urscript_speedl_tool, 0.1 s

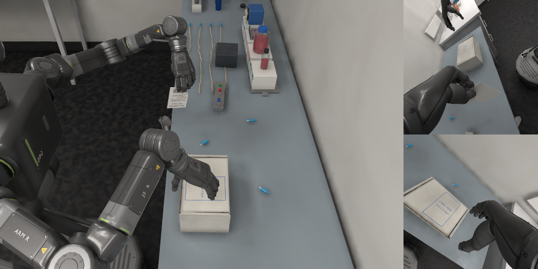R -24 777 544, -16 99 1, 98 16 11, 80, tips 15 -1 125, 21 94 126, 4 94 126, -13 95 122, -28 96 106. L -80 796 1009, 0 100 0, -26 0 96, 0, tips 15 -43 124, 21 -53 125, 4 -54 125, -12 -49 120, -28 -50 110. Base. Camera 1018, 0 72 69, 100 0 0

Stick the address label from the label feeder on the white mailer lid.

speedl(in_tool([-0.005, -0.002, 0.000, 0.00, 0.00, 0.00]), a=5) # right
rq_move(44) # right
set_thumb([0.000, 0.000, 0.000]) # right
set_index([0.000, 0.000, 0.000]) # right
set_middle([0.000, 0.000, 0.000]) # right
set_ring([0.000, 0.000, 0.000]) # right
set_little([0.000, 0.000, 0.000]) # right
speedl(in_tool([0.003, -0.004, -0.002, -0.02, -0.02, 0.00]), a=5) # left
rq_move(255) # left
set_thumb([0.000, 0.000, 0.000]) # left
set_index([0.000, 0.000, 0.000]) # left
set_middle([0.000, 0.000, 0.000]) # left
set_ring([0.000, 0.000, 0.000]) # left
set_little([0.000, 0.000, 0.000]) # left
set_base([-0.002, -0.004, 0.00])
